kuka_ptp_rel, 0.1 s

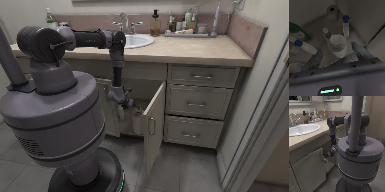R joints 15 94 100 11 -63 16, 492 -98 334, 65 -8 -76, -14 -99 -2, 92. Torso joints 12. Camera -365 -531 1043, 78 31 -55, 35 -94 -3

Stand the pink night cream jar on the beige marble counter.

PTP_REL {A1 0.02, A2 0.22, A3 -0.50, A4 -0.16, A5 0.33, A6 -0.05}
